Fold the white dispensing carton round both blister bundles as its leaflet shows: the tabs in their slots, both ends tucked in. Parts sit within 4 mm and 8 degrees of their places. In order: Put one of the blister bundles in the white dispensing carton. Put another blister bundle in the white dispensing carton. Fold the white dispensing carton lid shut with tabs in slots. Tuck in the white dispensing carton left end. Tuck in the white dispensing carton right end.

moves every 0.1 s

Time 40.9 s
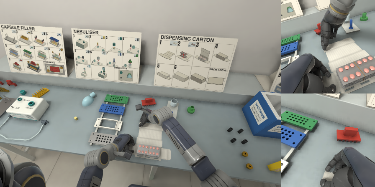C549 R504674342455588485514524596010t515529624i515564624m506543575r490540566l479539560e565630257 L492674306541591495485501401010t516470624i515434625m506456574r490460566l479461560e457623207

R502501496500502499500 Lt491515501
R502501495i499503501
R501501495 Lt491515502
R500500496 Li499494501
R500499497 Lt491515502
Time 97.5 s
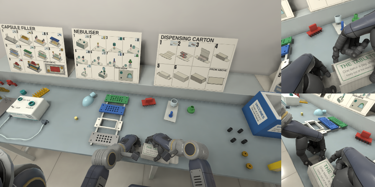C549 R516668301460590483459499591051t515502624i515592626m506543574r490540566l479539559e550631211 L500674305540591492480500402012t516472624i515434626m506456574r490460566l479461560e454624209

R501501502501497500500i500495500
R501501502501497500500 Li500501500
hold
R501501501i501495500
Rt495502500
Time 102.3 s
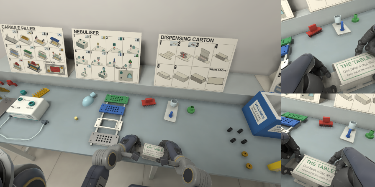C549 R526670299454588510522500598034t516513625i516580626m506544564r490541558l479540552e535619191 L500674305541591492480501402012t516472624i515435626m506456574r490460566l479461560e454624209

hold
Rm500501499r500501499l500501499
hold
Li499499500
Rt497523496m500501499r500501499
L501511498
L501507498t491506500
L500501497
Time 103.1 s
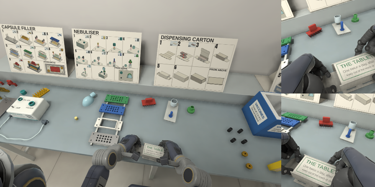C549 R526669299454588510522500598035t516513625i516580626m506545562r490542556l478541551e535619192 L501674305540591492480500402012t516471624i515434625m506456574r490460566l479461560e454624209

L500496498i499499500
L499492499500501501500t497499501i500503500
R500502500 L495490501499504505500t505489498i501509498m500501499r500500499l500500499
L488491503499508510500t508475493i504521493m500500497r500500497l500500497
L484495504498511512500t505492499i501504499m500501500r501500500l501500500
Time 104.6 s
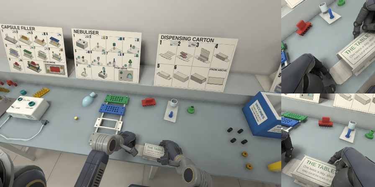C549 R526669299454588510522500598035t514513625i515580626m506545562r490542556l478541551e535619191 L492674305512597480458487410006t515469624i515439625m506456574r490460566l479461560e451630220

L498501501492497482500
L497500501491497482500i500498501
L497499500492497483500
L500495499498496490500
L502491499502496497500
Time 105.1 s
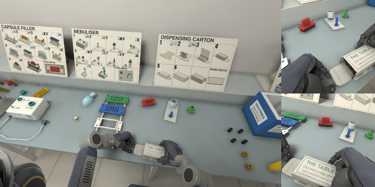C549 R526669299454588510522500597035t514513625i515580626m506545562r490542556l478541551e535619191 L491673305543585470460488409007t515469624i515438626m506456574r490460566l479461560e455630221

L504489498502498500500
L506487498
L508487498
L510488498i500500499
L512490497
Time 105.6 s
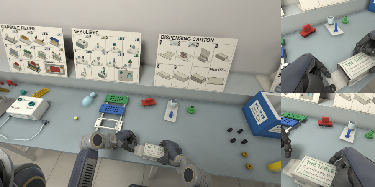C549 R526669299454588510522500597035t514513625i515580626m506545562r490542556l478541551e534619191 L494667305544585472462489408007t515469624i516437626m506456574r490460566l479461560e454630220

L513493496
L513496496
L512498497
L507499498
Rt498523496r499501499 L502500499500499499500
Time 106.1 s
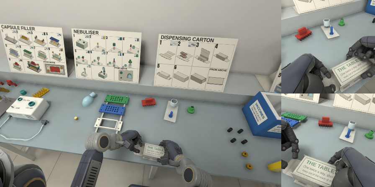C549 R526669299454588510522500597035t514513625i515580626m506545562r490542556l478541551e534619191 L501664303544585472462489408007t515469624i516438625m506456574r490460566l479461560e453629219

L493499500499496497500
L483498502498493494500
L481500503498494493500
L484504503498497493500
L490503502498499495500
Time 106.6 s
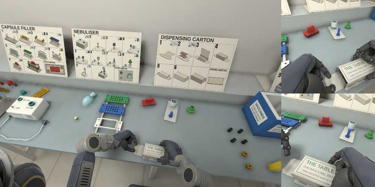C549 R526669299454588510522500597035t514513625i515580626m506545562r489543556l478541551e534619191 L495664304553580473468490406007t515469624i516438625m506456574r490460566l479461560e455628217

hold
hold
hold
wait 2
L501501500
hold
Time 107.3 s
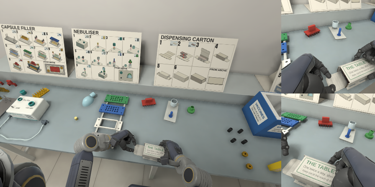C549 R526669299454588510522500597035t514513625i515580626m506545562r489543556l478541551e534619191 L494665305556578472468489406007t515469624i516438625m506456574r490460566l479461560e456629218

hold
hold
L498501500502502505500
L496502501503503510500
L496504502504504514500
L496506503506506516500
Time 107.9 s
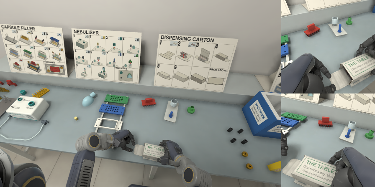C549 R526669299454588510522500597035t514513625i515580626m506545562r489543556l478541551e534619191 L492666305544586474466489407007t515469624i516438625m506456574r490460566l479461560e454629218

L498508502506506518500
L500510501506506518500
L501509500505505516500
L502509499504504514500
L505509498504503510500
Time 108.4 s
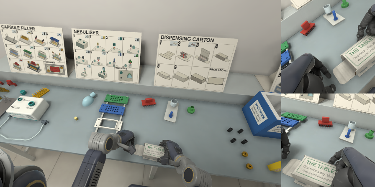C549 R526669299454588510522500597035t514513625i515580626m506545562r489543556l478541551e534619191 L490672306512597480460487409007t515469624i516438625m506456574r490460566l479461560e450630220

L506508498503502505500
L505506498
L504504499
L502502499497499495500
L501501499495498490500
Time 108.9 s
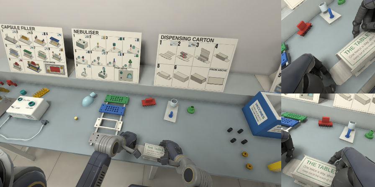C549 R526669299454588510522500597035t514513625i515580626m506545562r489543556l478541551e534619191 L492675306511598481459487410007t515469624i516438625m506456574r490460566l479461560e450629220

L500501500493497485500i500499501
L499501500492497482500
L499500500491497481500
L499499500492497482500
L501495499497497488500i500498501
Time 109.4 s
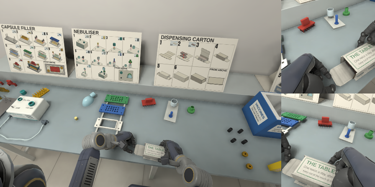C549 R527669299454588510523500597034t513513625i515580626m506545562r489543556l478541551e535619191 L492674306541586470461486409006t515469624i515439625m506456574r490460566l479461560e453630221

L503491498502497496500e506497491
L505488497i499498501
L507487498501499500500
L509487498
L511488497
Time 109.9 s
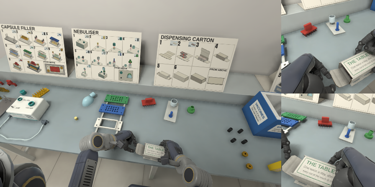C549 R527669299454588510523500597034t513513625i515580626m506545562r489543556l478541551e534619191 L494668305544586473464490407007t515469624i515439626m506456574r490460566l479461560e454629219

L513490496i500497500
L515493496
L515496496
L513498497
L508499498
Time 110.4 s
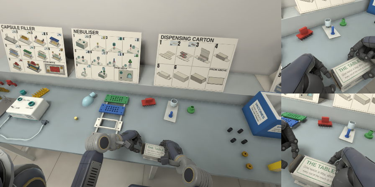C549 R526669299454588510522500597034t513513625i515580626m506545562r489543556l478541551e534619191 L501665303544585473463490407008t515469624i515437626m506456574r490460566l479461560e453629218

L502499499500499499500i499499500
L492498500499496497500i499500500
L483498501498493494500
L482501502498495492500i500501500
L484504503498498493500i500501500
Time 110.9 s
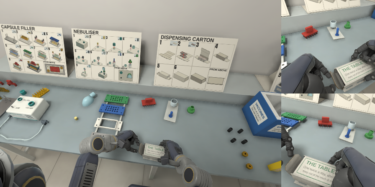C549 R526669299454588510522500597034t513513624i515580626m506545562r489543556l478541551e534619191 L497664304553581474469490405008t515469624i515437626m506456574r490460566l479461560e455628216

L490503502498499495500i500501500
hold
hold
L497504500498498495500
L494508499497496490500
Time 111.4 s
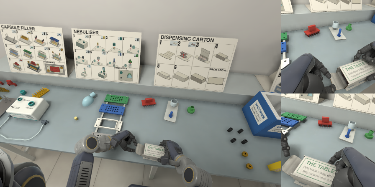C549 R526669299454588510522500597034t513513624i515580626m506545562r489543556l478541551e534619191 L494665304560576473471489405007t515469624i515438626m506456574r490460566l479461560e456628217

L497508499498497493500
L503505499
Rt501523496 L505502499
L504499499
L506498498
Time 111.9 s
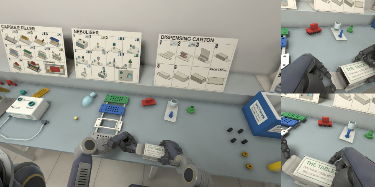C549 R526669299454588510522500597034t513513624i515580626m506545562r489543556l478541551e534619191 L495667304565571474473490404007t515469624i515438625m506456574r490460566l479461560e457628216

L508498497
L509500496i500499500
L511502496
L512504495i500497500
L511506495i499495501
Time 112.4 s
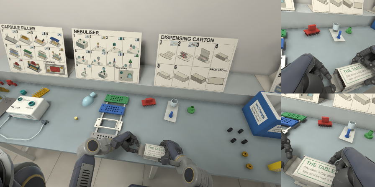C549 R527669299454588510522500597034t512513624i515580626m506545562r489543556l478541551e535619191 L498666304565572474473490404005t515469624i516442624m506456574r490460566l479461560e457627215

L508506497i499495501
L504503499501501501500
L503497499508503509500i499497501
L502491499516506516500
L496491500521510511500
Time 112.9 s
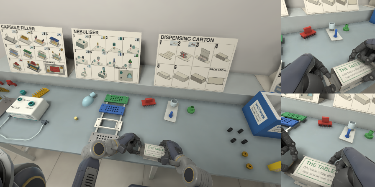C549 R526669299454588510522500597034t512513624i515580626m506545562r489543556l478541551e534619191 L500667303554582480468498405008t515469624i515436626m506456575r490460566l479461560e455626212

L490495502523514502500i500501500
L487501503523517498500
Rt502522496 L487506503522517497500
L491508502519514497500i500501500
L496509501515509497500
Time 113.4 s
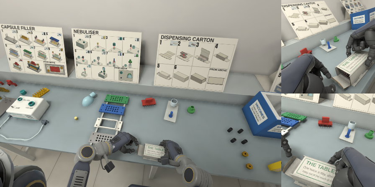C549 R526669299454588510522500598034t513513624i515580626m506545562r489543556l478541551e535619191 L495668305553585500444535425007t515469624i515437626m506456574r490460566l479461560e452625211

L499506501509505498500
hold
hold
hold
L497502499501500498500
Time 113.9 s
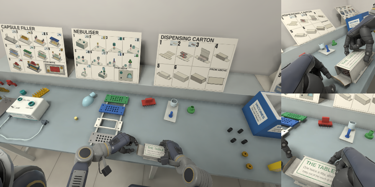C549 R526669299454588510522500598034t513513624i515580626m506545562r489543556l478541551e534619191 L494669305555584505442542430007t515469624i515438626m506456574r490460566l479461560e452626212

L495504499502500497500
Rt503523496 L496503499
L499501500501500500500
hold
hold
L501500499
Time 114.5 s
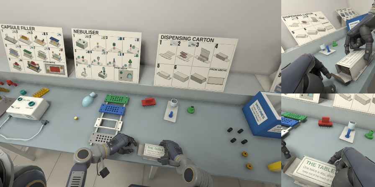C549 R526669299454588510522500598034t513513624i515580626m506545562r489543556l478541551e534619191 L493670305556582507443545431007t515469624i515438626m506456574r490460566l479461560e453626212

L503500499500499500500
L506497498
L509494498
L510493498
L510494498
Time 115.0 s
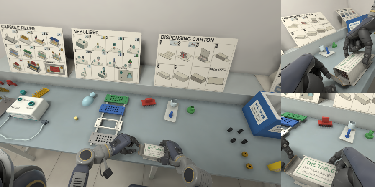C549 R526669299454588510522500598034t513513624i515580626m506545562r489543556l478541551e535619191 L497668304556582507444545431007t515469624i515438626m506456574r490460566l479461560e452625210

L508497498
L506499499
L505501499
L504503499
L502504499
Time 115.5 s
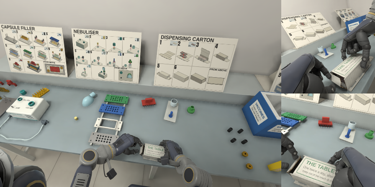C549 R526669299454588510522500598034t513513624i515580626m506545562r489543556l478541551e535619191 L500668304556582507444545431007t515469624i515438626m506456574r490460566l479461560e452624209

L502504499
L502503499
L502503500
L503502499
L504501498499500500500
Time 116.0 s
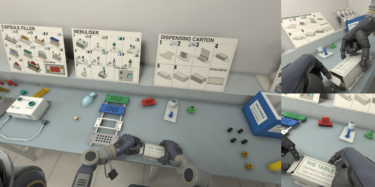C549 R526669299454588510522500598034t513513624i515580626m506545562r489543556l478541551e535619191 L501669304557582508444545431007t515469624i515438625m506456574r490460566l479461560e452625209

L505500498498498500500
L505499498498495500500i500499499
L504499498497489499500e508490485
L502499497497483498500e512485479
Rt504523496 L501498497503484494500t501499500
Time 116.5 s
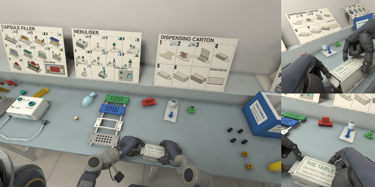C549 R526669299454588510522500598034t513513624i515580626m506545562r489543556l478541551e535619191 L503668303556582513457543421008t514469624i515437625m506456574r490460566l479461560e455620203

L501498497510490491500t502492498i501508498m500500498r500500499l500500499
L501499499514502490500t502484495i502515496m500500497r500500497l500500497
L502499501516512491500t503478492i503520493m500500497l501500497
L504498501511510494500t503483494i502513495m500500497r500500497l501499497
L506499500504504498500t502510503i498489504m500500502r500500502l500500502
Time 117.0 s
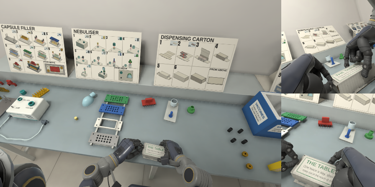C549 R527669299454588511522500597034t515513624i515580626m506545562r489543556l478541551e535619191 L504667303569567527464565433000t513459621i517449622m506456571r490460563l479461557e457621204

L505499499t502510503r500500502l500500502
Lm500500502l500501502
Lt502507502m500500501r500500501l500500501
Lt503504501
Lt504504501
Rt501523496 L502501499
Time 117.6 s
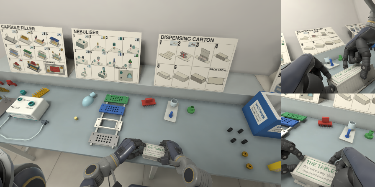C549 R526669299454588511522500598034t515513624i515580626m506545562r489543556l478541551e535619191 L505667303569567527463566434007t513469624i515438626m506456574r490460566l478461559e456621204

hold
L503500499t504502501
L502500499t505501501
L500500499
Rt501517498i501483498 L498499500499500500500t505504500i500496500
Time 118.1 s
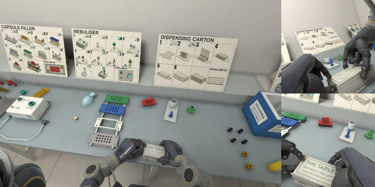C549 R526669299454588510522500597034t514513624i515580626m506545562r489543556l478541551e535619191 L505667303569567527463565434008t515470625i515438626m506456574r490460566l478461559e456621204

R498501499t500506500i500494500 L496496501496499501500t505514500i500487500
R499500500t500499500i500501500 L495493503492497503500t504524499i500480500
R499500500t500498500i500502500 L496491504490496504500t500525499i500477500
Rt500497500i500503500 L497490504489495504500t497515499
R499499499t500496500i500504500 L502490502489495504500t496505500
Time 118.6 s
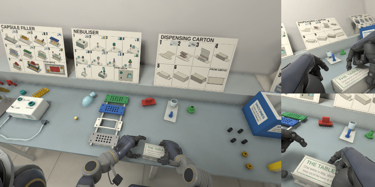C549 R526669299454588510522500598039t514510624i515583626m506545562r489543556l478541551e535619191 L503663304563575519464551422047t517497624i515413626m506456574r490460566l478461559e454620202

R500496499t501493500i500507500m500499505r500498504l500500503 L506491501489495504500t497499500
R502489499t501495500i500505500m500498507r500499504l500499503 L509494499489496504500
R504485499m500499508r500498507l501498506 L510496498491496504500
R503489500m500499507r500500504 L506498499495497503500e499500500
Rm500500505r500500504l500500503 L502499500498499501500e491502501
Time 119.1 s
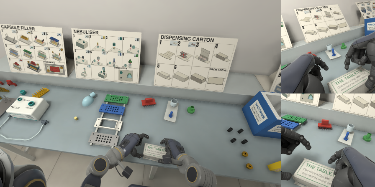C549 R527664298454588510522500598047t515505624i515589626m506543572r490541563l478539557e534618191 L507661304557581512467536413046t515495624i515412626m506456574r490460566l478461559e453619201

Rr500500502l500500502 L500500500e486502502
R503499499500499499500t500507500i500496499r500499503l501500502 L501500499498499500500e490501502
R513495497498497496500t500512500i500491499m500500501l501499502 L506500498494498502500
R522492496496496494500i500490500e502507509 L510500498491496504500
R526492496495495493500t500510500i500488500e503509512 L512501498489495504500
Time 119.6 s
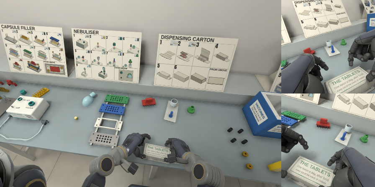C549 R534662297460591504517503598032t515515624i515580625m506543574r490540566l479539559e535620193 L510661303554584505469525408046t515495624i515412626m506456574r490460566l478461559e453620202

R527494496495494493500t500509500i500488500 L511501498489496504500
R526496495496494493500t500509500i500488500 L510502499489496505500
R525499494496494493500t500509500i500488500 L509502499490496504500
R524501494495495493500t500510500i500495500 L508502498492496503500e509503507
R521503495496496494500t500503500i500495500 L507502498493497503500e505504506
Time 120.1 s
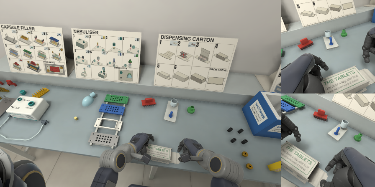C549 R547661294471596494508509599012t515527625i515565626m506543574r490540566l479539560e538625199 L514662301548588494475507403046t515495624i515412626m506456574r490460566l478461559e461621205

R517505495497496495500t500504500 L505501498494497503500e505503506
R512507495497497495500t501502499i501494499 L503501499496498502500
R507506496498498496500t500501500i500499500
R503504497499498498500t500501500
R501502499
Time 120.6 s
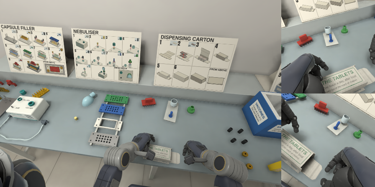C549 R554664291479597488504513599007t515530624i515562626m506543574r490540566l479539560e539626201 L516663301545589490478500403046t515495624i515412626m506456574r490460566l478461559e463622207

Rt500501500
hold
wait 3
R500499498
R500498498
hold
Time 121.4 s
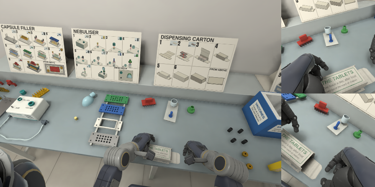C549 R554664291479597488503513599007t515531624i515562626m506543574r490540566l479539560e539626201 L516663301545589490478500403046t515495624i515412626m506456574r490460566l478461559e463622207

hold
R500502500 L501506499
R500505500500500499500 L503513498
R500507500 L503514498500499500500
R500509500500499499500 L502512498t500496500i500503500
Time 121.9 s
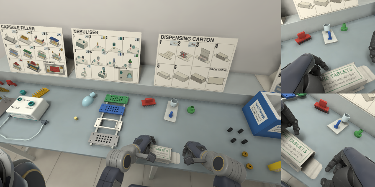C549 R554666291480597488503513599007t515531624i515562626m506543574r490540566l479539560e539626201 L517668300545589490478500402046t515495624i515412626m506456574r490460566l478461559e462622207

R500510499500499498500 L501507499t500488500i500511500
R500510499 Lt500488500
R499509500500500499500 Lt500498500i500501500
R499509500500500498500 Lt500493499i500506499m500500499r500499499l501500499
R497509500500499497500 Lt501485498i501515498m500500497r500500497l501500497
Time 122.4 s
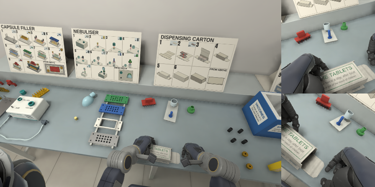C549 R554672291483598487503514599007t515531624i515562626m506543574r490540566l479539560e539625200 L517669300545589490478500402035t515487624i515418625m506456574r490460565l479461559e462622207

R495509500500499497500 L500500500t502480497i502521497
R494506500 L500501499m500500497r500500497
R495503500 Lt502477496i502523496m500500497r500500497l501499498
R497502500500501505500 Lm500500497l501499498
R498502499500502512500 L500501500m500500497r500500497l500499498
